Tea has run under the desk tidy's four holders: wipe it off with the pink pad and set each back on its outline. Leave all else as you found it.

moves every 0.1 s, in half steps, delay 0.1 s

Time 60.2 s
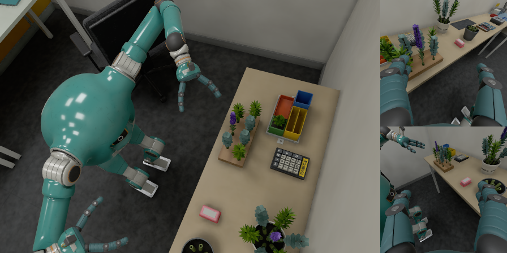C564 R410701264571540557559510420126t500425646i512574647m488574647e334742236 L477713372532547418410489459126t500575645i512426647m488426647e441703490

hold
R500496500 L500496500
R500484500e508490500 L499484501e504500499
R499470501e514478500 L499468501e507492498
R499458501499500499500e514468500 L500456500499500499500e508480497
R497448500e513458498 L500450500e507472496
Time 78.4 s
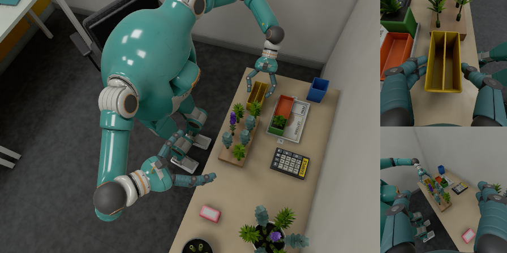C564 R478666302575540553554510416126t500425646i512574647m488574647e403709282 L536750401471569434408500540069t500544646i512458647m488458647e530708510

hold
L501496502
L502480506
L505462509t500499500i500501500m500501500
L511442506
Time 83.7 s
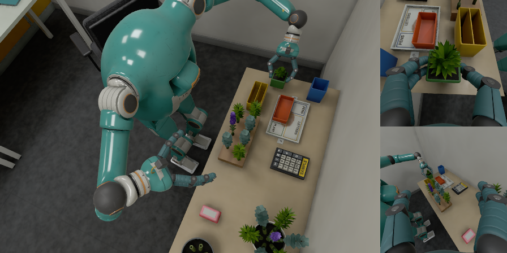C564 R478666302575540553554510416126t500425646i512574647m488574647e403709282 L560751416471570435409500540053t500536645i512466646m488465646e530704512

L500510500t500501500i500499500m500499500
Lt500502500i500498500m500498500
Lt500503500i500497500m500497500
Lt500504500i500496500m500496500
Lt500509500i500491500m500491500
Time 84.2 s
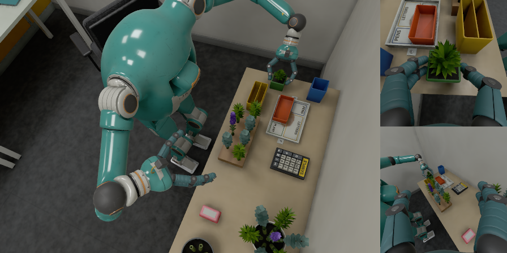C564 R478666302575540553554510416126t500425646i512574647m488574647e403709282 L560753416471570435409500540060t500540646i512462647m488462647e530705512

hold
Lt500505500
hold
R500502500t500504500i500496500m500496500 L500496500
R499516496499506503500t500512500i500488500m500488500 L501480504
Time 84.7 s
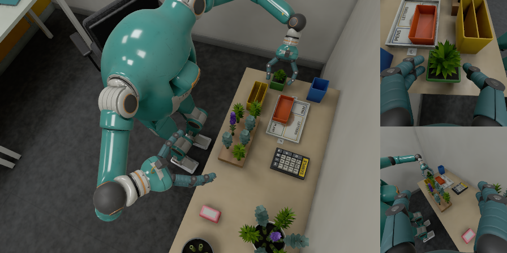C564 R478666302575540553554510416126t500426646i512573647m488573647e403710282 L560753416471570435409500540075t500547646i512455647m488455647e530705512

R496532491498512507500 L501462502t500499500i500501500m500501500
R494550485498518511500t500510499i500490499m500490499 L492452486502500499500
R495564481497522514500t500507499i500490499m500490499 L486450465506500498500
R494574479495526515500t500506500i500489500m500489500 L483452438507500497500
R494576479495528515500t500506500i500488500m500488500 L486454420509500496500
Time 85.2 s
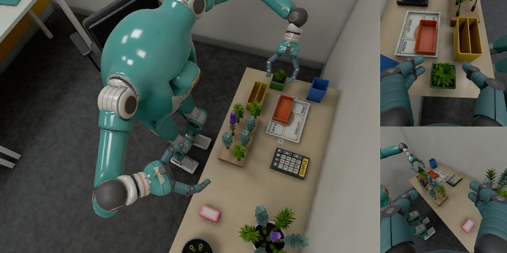C564 R476681297578549538537512408095t500442645i512554646m488554646e395716286 L558741409472573438408500540074t500546646i512455647m488455647e535700509

R494578479496528517500t500506500i500487500m500487500 L507464424509500496500
R493580477496528517500t500508500i500488500m500488500 L531478436507500497500
R493580477496530517500t500508500i500488500m500488500 L536502448
R494580479496530517500t500509500i500495500m500495500 L528520455501498497500
R494578479496528517500t500509500i500495500m500495500 L512528465501498497500
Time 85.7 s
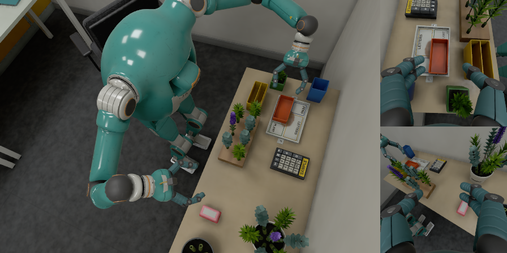C564 R475703290577563514508512401068t500453646i512538647m488538647e385724295 L564738392474577442408500540074t500546646i512455647m488455647e544702492

R494578479496528517500t500509500 L498526473
R494580479496528517500t500501500i500499500m500499500e479522529 L496514484
R494578479496528517500t500506499i500494499m500494499e485522527
R496578478496528517500t500503500i500499500m500499500e486518525 L500500500500500500500
R496578478496528517500t500505500e487516522
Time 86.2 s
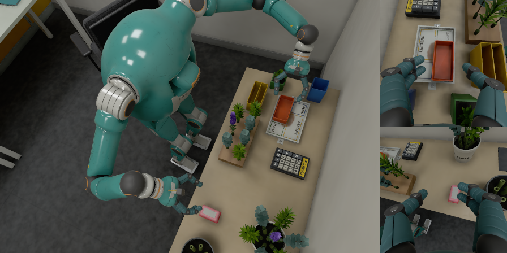C564 R473725284567574492480507402054t500462645i512533646m488533646e379730303 L563741388475578442408500540074t500546646i512455647m488455647e545704489

R496574478495528515500t500508500i500495500m500495500e493516520
R495566481495524515500t500502500i500501500m500501500e496514517
R496550484495518510500
R498534490498512507500
R498518494500508504500
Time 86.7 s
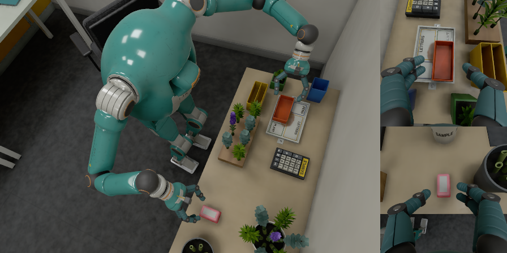C564 R471742279555581477461501408052t500465645i512534646m488534646e378733307 L563741388475578442408500540074t500546646i512455647m488455647e545704489

R499504498
hold
hold
R512514498500498500500 L497516493
R524530495 L493534481
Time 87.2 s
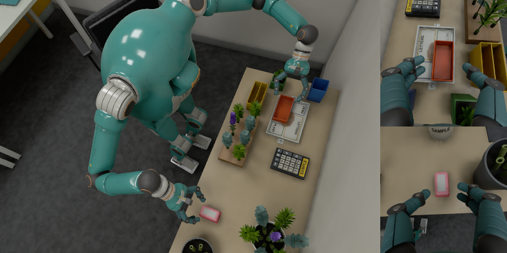C564 R472743279554581477460500408052t500465645i512534646m488534646e378734307 L563742388475578442408500540074t500546646i512455647m488455647e545705488

R532542494500498500500 L491546476
R534546493t500504500i500496500m500496500 L490548474t500496500i500504500m500504500
R526542494t500505500i500495500m500495500 L492544479t500495500i500505500m500505500
R516532496e511516511 L495534487i500505500m500505500
R507518497t500505500i500495500m500495500 L498520494t500495500i500505500m500505500
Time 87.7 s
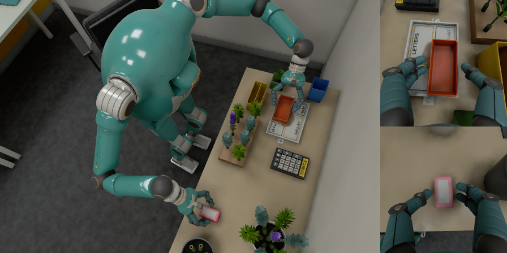C564 R479754277554581477461500408044t500469645i512531646m488531646e383738309 L561754382475578442408500540066t500542646i512459647m488459647e544711484

R502508499t500505500i500495500m500495500 L499508498t500495500i500505500m500505500
Rt500505500i500495500m500495500 L500502500t500495500i500505500m500505500
Rt500505500i500495500m500495500 Lt500495500i500505500m500505500
Rt500501500i500499500m500499500 Lt500495500i500505500m500505500
Rt500507498i500496499m500496499 Lt500496499i500502499m500502499
R500498500t500513496i500491498m500491498 L500498500t500490498i500507499m500507499
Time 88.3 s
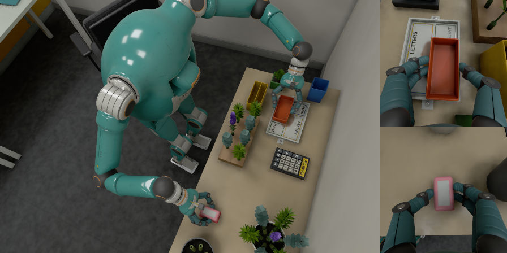C564 R480755277554581477461500408036t500473646i512526647m488526647e383738309 L561755382475578442408500540055t500537646i512465647m488465647e544712483

R500480500t500517494i500488496m500488496 L498482501t500484496i500512498m500512498
R501456502t500515495 L497460503t500483496i500513498m500513498
R507432506t500516495i500486496m500486496 L497434510t500483496i500514497m500514497
R511418513i500487497m500487497e535478458 L496416519
R515430516500496500500 L508414531
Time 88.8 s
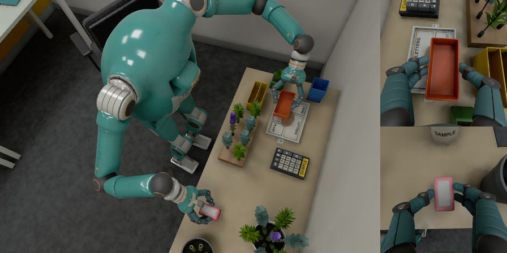C564 R481742278554581477461500408034t500475645i512526646m488525646e387734302 L560742384475578442408500540053t500536645i512465646m488465646e546705486

R518450519500492500500 L524422544i500514498
R521460522500484500500 L544444558
R526460529500474500500 L560468567
R539454541500468500500 L565482569
R552446551500464500500e567474463 L561486564
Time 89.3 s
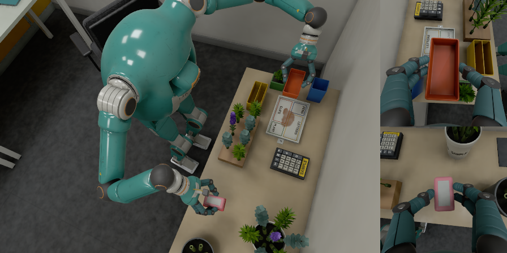C564 R488729286558581487479500402034t500475645i512526646m488526646e396728293 L573729400475578442408500540053t500536645i512465647m488465646e545697494

R558442557500462500500e568456454 L547492548
R559440559503462501500e563438452 L531496531
R557440559502464499500 L514496514
R559440559500464500500
R560444560500462500500 L500504500
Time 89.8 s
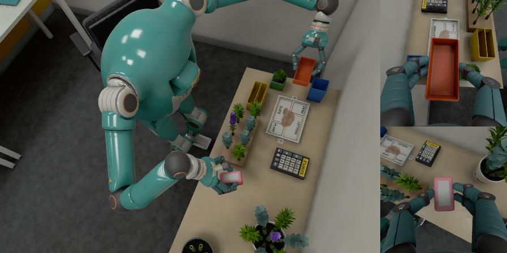C564 R504713303558581508514500401034t500475645i512526646m488525646e417714283 L580728407475578442408500540053t500536645i512465647m488465646e545695495

R560446560500462500500e578446480
R560456560502462499500e573452489
R559466559502462499500e581470503
R563478564501462497500e586484518
R568490566499464498500e587490526
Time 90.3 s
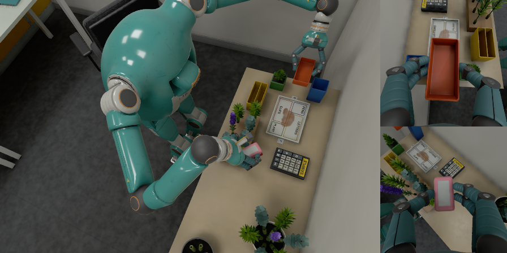C564 R521702320551581529548501412034t500475645i512526646m488526646e440704282 L580728407475578442408500540053t500536645i512465647m488465646e545695495

R569500568500464500500e585494531
R570514570500464500500e581498537
R570522571499464498500e577502543
R572526571499464498500
R572530571502462499500
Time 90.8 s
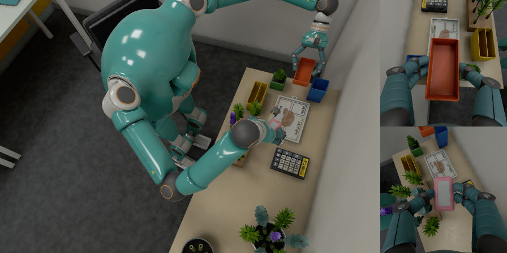C564 R540706340538581544576500434033t500475645i512526646m488525646e462703293 L580728407475578442408500540053t500536645i512465647m488465646e545695495

R572528569502464499500
R566528565499466498500
R559524559499470498500
R542518542499474498500
R527514526499480498500
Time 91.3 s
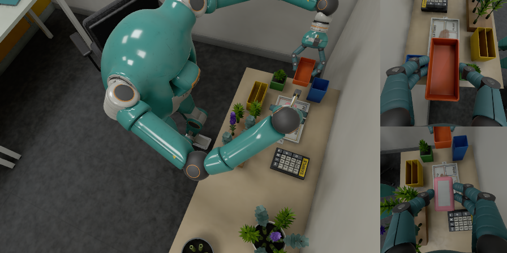C564 R556713357523581554592500461033t500475645i512526646m488525646e479699307 L580728407475578442408500540053t500536645i512465647m488465646e545695495

R520522518500488500500
R517530517
R511536513
R506536504
R502522499
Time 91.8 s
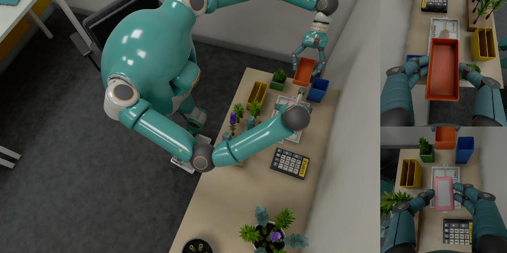C564 R560721360519581556594501466033t500475645i512526646m488525646e481701312 L580728407475578442408500540053t500536645i512465647m488465646e545695495

R500508500
hold
hold
hold
R500498500e498488490
Re495468476
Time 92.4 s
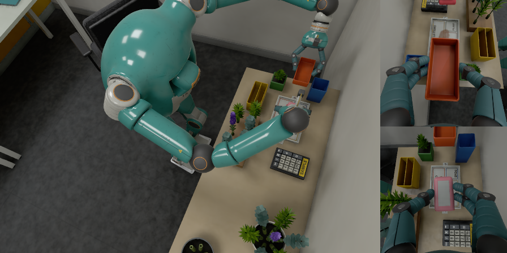C564 R560722361520581556594501466033t500475645i512526646m488525646e481700311 L580728407475578442408500540053t500536645i512465647m488465646e545695495

Re493456471 L500498500
Re492452473
Re493452477
Re494452479
Re495452482
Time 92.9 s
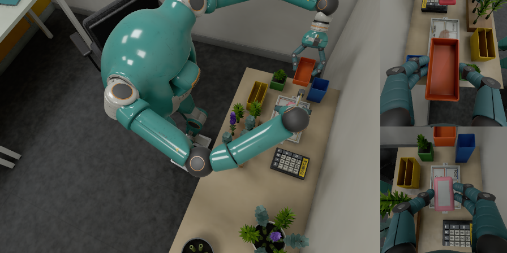C564 R560722361520581555594500466033t500475645i512526646m488525646e479688304 L580728407475578442408500540053t500536645i512465647m488465646e545695495

Re497450486
Re496448491
Re498450494
Re499450498
Re500452500
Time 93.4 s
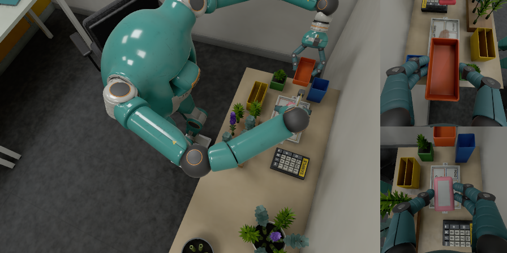C564 R560722361520581555594500466033t500475645i512526646m488525646e478674302 L580728407475578442408500540053t500536645i512465647m488465646e545695495

Re501464502
hold
hold
hold
hold
R500516500
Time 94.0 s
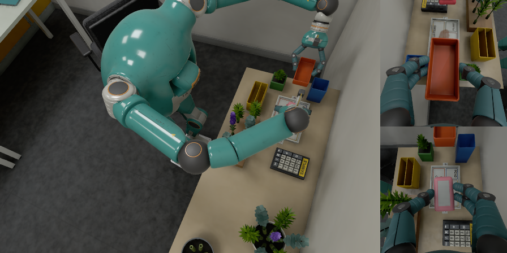C564 R560722360520581555594500466033t500475645i512526646m488525646e478669302 L580728407475578442408500540053t500536645i512465647m488465646e545695495

R500534500
R499554498
R500568500
R500580500
R500582500499500498500
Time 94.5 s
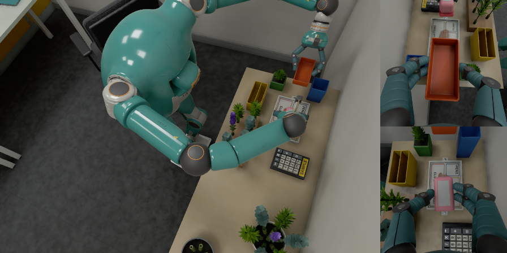C564 R560735361519581556594501466033t500475645i512526646m488525646e479678303 L580728407475578442408500540053t500536645i512465647m488465646e545695495

R499574498e502536506
R500562500e503528507
R500544500
R498530501
R500514500
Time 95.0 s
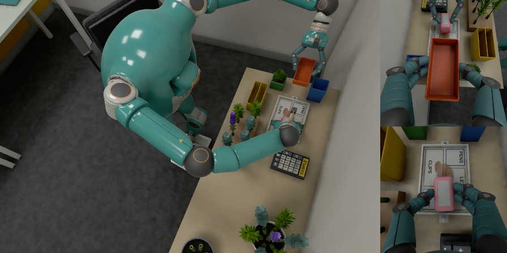C564 R560752360520581555594500466033t500475645i512526646m488525646e480686304 L580728407475578442408500540053t500536645i512465647m488465646e545695495

hold
hold
hold
R497500510t500519494i500483495m500483495
R493504526t500520493
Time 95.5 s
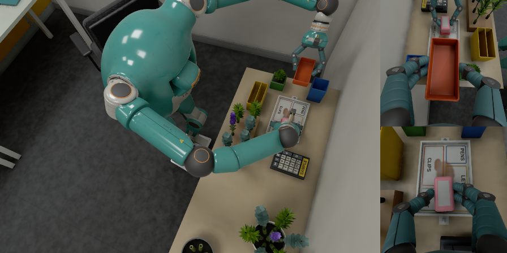C564 R560753361520581555594500466033t500475645i512525646m488525646e480686304 L580728407475578442408500540053t500536645i512465647m488465646e545695495

R498506544i500482494m500482494
R511508556
R523508564
R526508567
R531508557
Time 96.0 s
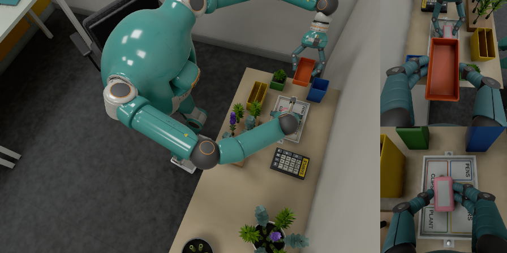C564 R563753376520581556594500466033t500475645i512525646m488525646e486687313 L580728407475578442408500540053t500536645i512465647m488465646e545695495

R535508536
R530506506
R516506475
R498506449
R484506436
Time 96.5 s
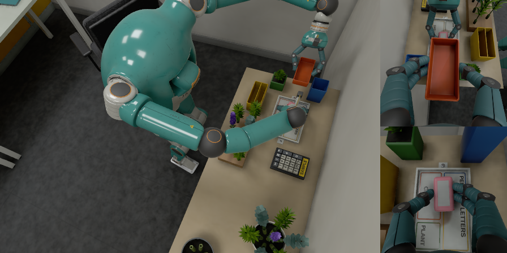C564 R569753375520581556594500466033t500475645i512525646m488525646e488689318 L580728407475578442408500540053t500536645i512465647m488465646e545695495

R474506433
R470508434
R468508450
R461508477
R468508506
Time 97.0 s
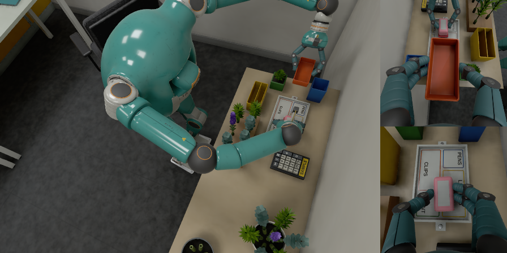C564 R561753362521581556594499466033t500475645i512525646m488525646e480688305 L580728407475578442408500540053t500536645i512465647m488465646e545695495

R488508535
R508508555
R521508565
R526508563
R528508560
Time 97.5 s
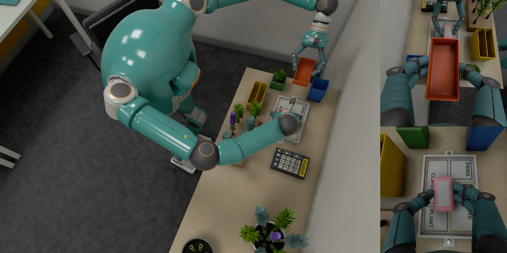C564 R563753375520581556594500466033t500475645i512525646m488525646e485688312 L580728407475578442408500540053t500536645i512465647m488465646e545695495

R529506542
R535506512
R524506480
R502508454
R483508438
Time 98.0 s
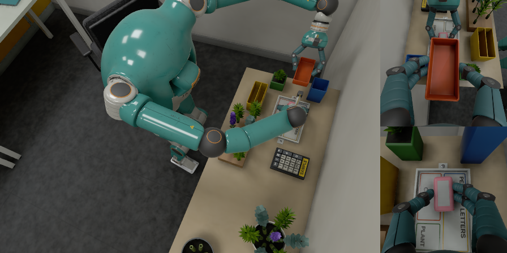C564 R569753376520581556594500466033t500475645i512525646m488525646e488690318 L580728407475578442408500540053t500536645i512465647m488465646e545695495

R474508433
R471508436
R468508444
R465508466
R468508500
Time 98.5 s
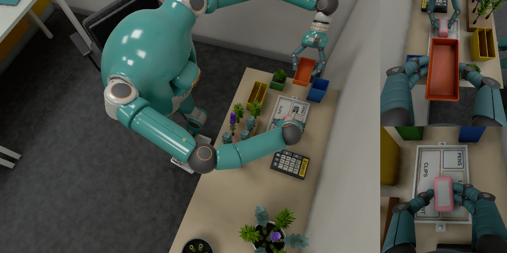C564 R561753362521581556594499466033t500475645i512525646m488525646e480689306 L580728407475578442408500540053t500536645i512465647m488465646e545695495

R481508529
R502508551
R519508566
R527508569
R524508562
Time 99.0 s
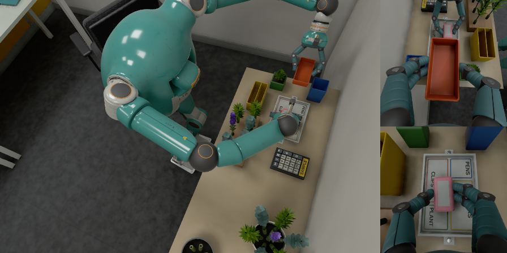C564 R563753375520581556594500466033t500475645i512525646m488525646e484689312 L580728407475578442408500540053t500536645i512465647m488465646e545695495

R519508549
R513508534
hold
hold
hold
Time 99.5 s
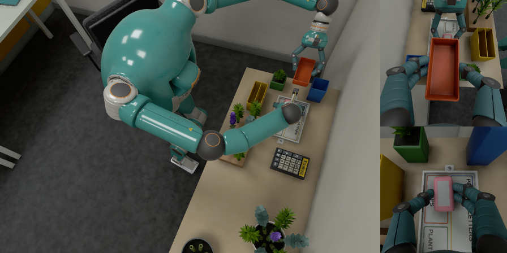C564 R566753382520581555594500466033t500475645i512525646m488525646e488690318 L580728407475578442408500540053t500536645i512465647m488465646e545695495

R500482500
R498460501
R500430500
R498414494
R493418481
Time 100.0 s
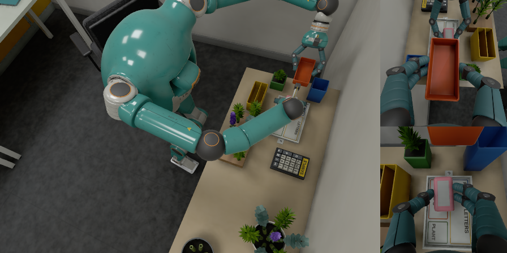C564 R566740381520581555594499466033t500475645i512525646m488525646e488682315 L580727407475578442408500540053t500536645i512465647m488465646e545695495

R488440468500502500500
R488462464500510500500
R487478462503520501500
R480486441503526501500
R473490418500530500500e445470435
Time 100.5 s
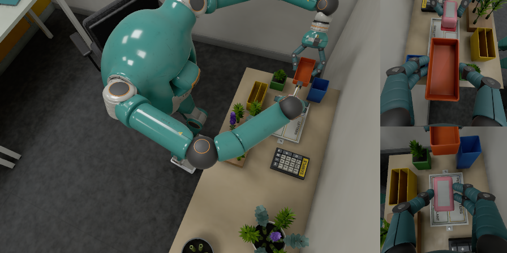C564 R562729370527581553589500454033t500475645i512525646m488525646e480675304 L580728407475578442408500540053t500536645i512465647m488465646e545695495

R467492403500534500500
R466490400500534500500
R465492398501534502500
R466492400501534502500
R466492400500534500500
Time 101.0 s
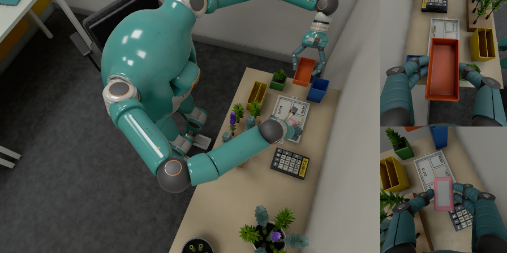C564 R553727342542581541569500428033t500475645i512525646m488525646e461667287 L580728407475578442408500540053t500536645i512465647m488465646e545695495

R466490400500536500500e429472465
R458492403500536500500e428472470
R451490407500536500500e423474472
R441494414501536502500e418476476
R432488419500536500500
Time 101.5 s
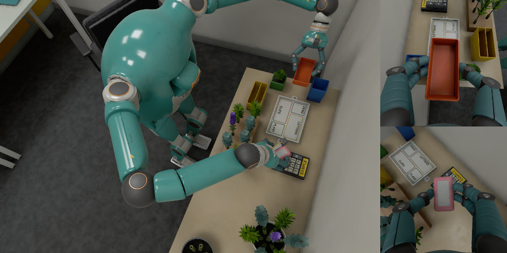C564 R541724316554581524541500409033t500475645i512525646m488525646e440660279 L580728407475578442408500540053t500536645i512465647m488465646e545695495

R422490427500536500500
R415494436501536502500
R410492445501536502500
R407492448501536502500
R406492451500534500500
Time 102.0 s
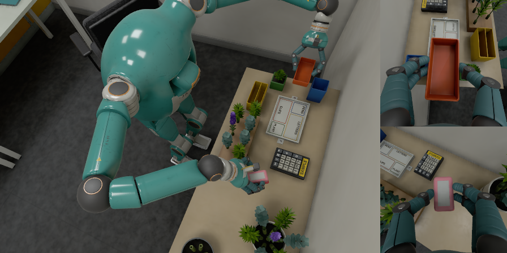C564 R518722298559581504507500400033t500475645i512525646m488525646e413656277 L580728407475578442408500540053t500536645i512465647m488465646e545695495

R406490451500534500500
R406492451501534502500
R407492452501534502500
R412494455500534500500
R420498458500534500500
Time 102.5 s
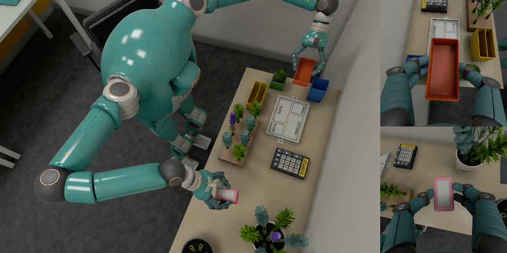C564 R492719284557581485475500403033t500475645i512525646m488525646e387652284 L580728407475578442408500540053t500536645i512465647m488465646e545695495

R440506467499528503500
R462516478499520503500e473504513
R472538483500510500500
R475558486
R483582489
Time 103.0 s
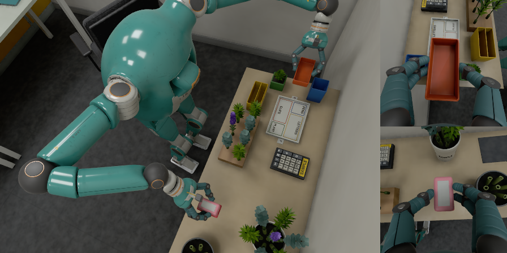C564 R480727277554581476460500408033t500475645i512525646m488525646e379652288 L580728407475578442408500540053t500536645i512465647m488465646e545695495

R494600496
R500604500
R501596502
R498572501 Lt500483497i500515497m500513498
R498546501t500516495i500488497m500488497
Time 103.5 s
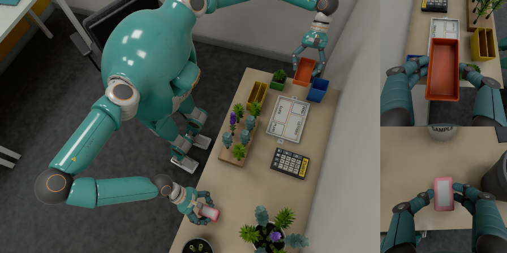C564 R479752277554581476460500408033t500474645i512525646m488525646e390658281 L580728407475578442408500540053t500536645i512465647m488465646e545695495

R500524500t500506499i500496499m500496499
R500510500t500499500i500501500m500501500
Rt500498500i500502500m500502500
Rt500497500i500503500m500503500
Rt500496500i500504500m500504500
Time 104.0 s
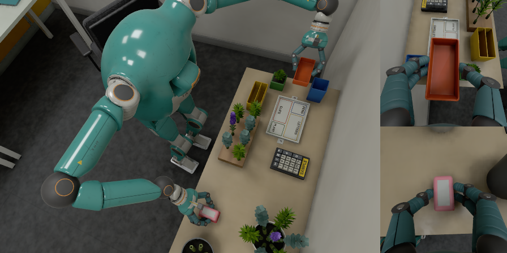C564 R479756277554581476460500408038t500472645i512527646m488527646e392659280 L580728407475578442408500540053t500536645i512465646m488465646e545695495

Rt500491500i500508500m500508500
Rt500493500
Rt500495500
hold
R498490501t500493500i500508500m500508500 L495504493
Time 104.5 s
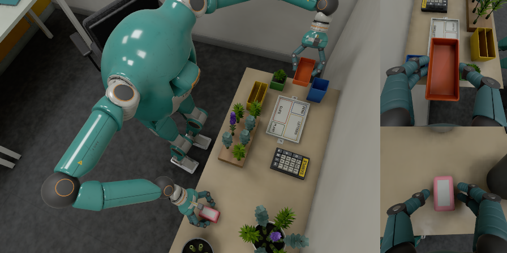C564 R479756277554581476460500408054t500464645i512535646m488535646e392659280 L580728407475578442408500540053t500536645i512465646m488465646e545695495

R494476502t500487500i500513500m500513500 L485512482
R498456501 L471526468
R505436496 L458536452
R515428488i500503500m500503500 L451544440
R527432481 L448546437
